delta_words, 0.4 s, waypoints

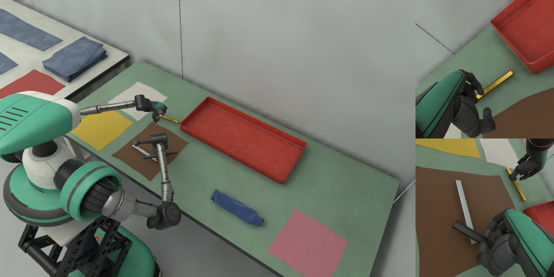R -212 1232 947, 0 99 -17, -15 16 98, 3, tips 18 33 107, 18 58 108, 6 45 63, -10 43 56, -22 42 51. L -226 1228 1204, 3 100 2, -51 3 -86, 15, tips 17 -26 107, 17 -68 108, 6 -44 74, -10 -40 66, -22 -39 59. Base. Camera 1274, 2 76 65, 100 -3 0

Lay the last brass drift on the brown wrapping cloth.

R left 41 up 1 away 43 tipnear 6 cw 25 tipright 1 close 3t500511494i502490494m500500500r500500500l500500500 L right 18 down 7 away 34 ccw 2 close 1t500500500i500500500m500500499r500500500l500500500 B500500500
